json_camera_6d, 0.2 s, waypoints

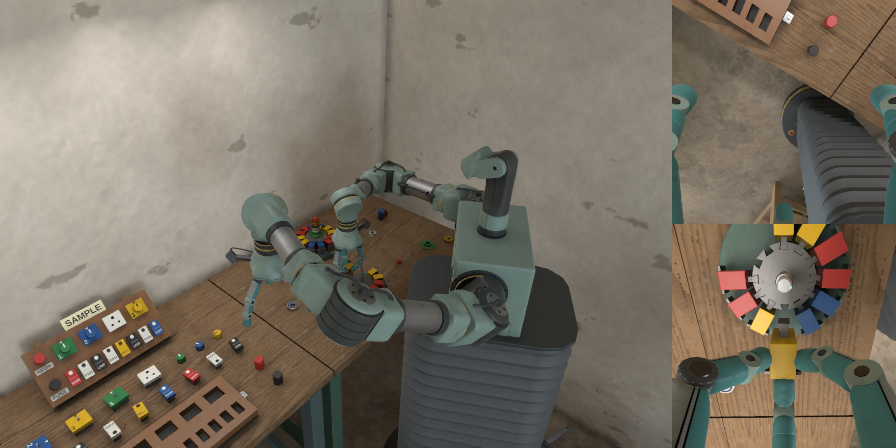R 36 133 1622, 2 83 56, 27 53 -80, 18, tips 0 -19 146, 15 9 146, -12 7 145. L -136 175 1158, 2 83 55, -29 -52 80, 142, tips 0 82 147, 71 -41 147, -71 -41 147. Base. Camera 1159, -2 -84 -55
{"right": {"position": [0.036, 0.133, 1.622], "rotation": [0.962, -0.172, 0.214, 0.274, 0.529, -0.803], "gripper": 0.018, "thumb": [0.000, -0.019, 0.146], "index": [0.015, 0.009, 0.146], "middle": [-0.012, 0.007, 0.145]}, "left": {"position": [-0.136, 0.175, 1.158], "rotation": [-0.955, 0.183, -0.233, -0.295, -0.523, 0.800], "gripper": 0.142, "thumb": [0.000, 0.082, 0.147], "index": [0.071, -0.041, 0.147], "middle": [-0.071, -0.041, 0.147]}, "base": [0.000, 0.000, 0.000]}

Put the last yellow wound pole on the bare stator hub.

{"right": {"position": [0.036, 0.165, 1.639], "rotation": [0.956, -0.178, 0.231, 0.291, 0.525, -0.800], "gripper": 0.003, "thumb": [0.000, -0.008, 0.141], "index": [0.003, -0.002, 0.139], "middle": [-0.004, 0.003, 0.141]}, "left": {"position": [-0.135, 0.174, 1.158], "rotation": [-0.955, 0.182, -0.233, -0.295, -0.522, 0.800], "gripper": 0.142, "thumb": [0.000, 0.082, 0.147], "index": [0.071, -0.041, 0.147], "middle": [-0.071, -0.041, 0.147]}, "base": [0.000, 0.000, 0.000]}
